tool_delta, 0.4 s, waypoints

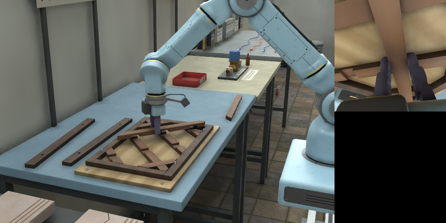R -36 483 1244, 0 100 -1, -39 1 92, 23. Base. Camera 530, 0 32 95, 100 1 0

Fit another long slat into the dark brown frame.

R499500504499500500477 B500500500
